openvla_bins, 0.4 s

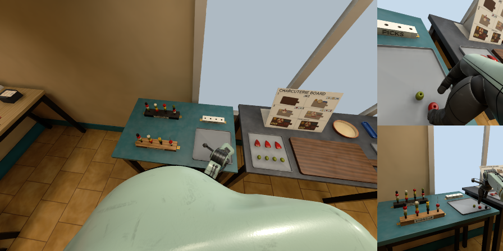R 208 187 902, -10 47 88, 78 -51 36, 22, tips 20 28 149, 20 85 150, 8 52 89, -14 48 79. Base. Camera 927, 0 -56 -83

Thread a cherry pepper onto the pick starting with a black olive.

135 141 141 128 128 128 48 128 128 128 128 128 128 128 128 128 128 128 128 128 128 128
